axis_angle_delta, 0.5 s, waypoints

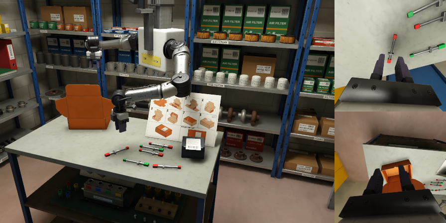R 371 -274 339, 0 0 -100, -71 71 0, 40. L 552 317 132, 0 0 -100, 7 100 0, 28. Base. Camera 1208 1398 759, -62 -68 -39, -74 67 2

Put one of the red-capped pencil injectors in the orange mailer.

right position: 0.0 0.0 0.0
left position: 2.2 0.8 -9.1
base: 0.0 0.0 0.0
